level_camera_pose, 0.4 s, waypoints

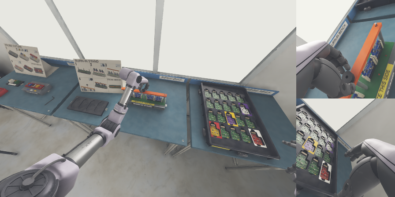R 610 494 53, 34 93 15, 41 -28 87, 96, tips 15 -12 123, 26 105 124, 5 106 125, -16 106 122, -40 102 103. L -35 579 518, 0 100 -1, -75 0 -67, 29, tips 16 -24 124, 22 -68 125, 5 -69 125, -12 -41 60, -27 -39 54. Base. Camera 744, 0 80 60, 100 0 0
R653624263534593515541472587096t500500500i500500500m500500500r500500500l500500500 L491645379500600499425500433029t500500500i500500500m500500500r500500500l500500500 B500500500

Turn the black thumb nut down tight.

L491645380500600499510499400031t499501500i500498500m500501500r500500505l500502505
